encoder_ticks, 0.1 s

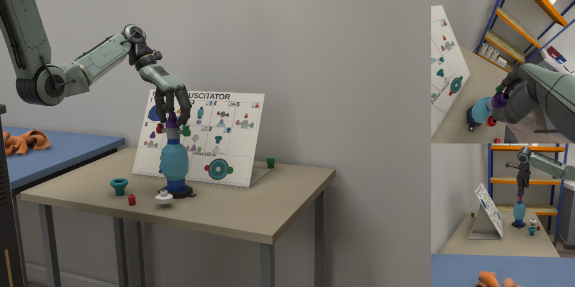R joints 10 7 104 -39 -107 79, 487 -199 996, 1 0 -100, -21 -98 0, 50, tips 20 21 149, 31 91 150, 9 90 150, -13 48 78. Torso joints 822. Base. Camera -890 -992 1328, 87 42 -25, 42 -91 -4
2165,2126,3235,1604,826,2947,50,20,21,149,31,91,150,9,90,150,-13,48,78,822,0,0,2048

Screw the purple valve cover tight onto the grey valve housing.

2185,2072,3309,1650,932,2761,51,20,20,149,31,91,150,9,91,150,-14,48,79,822,0,0,2048
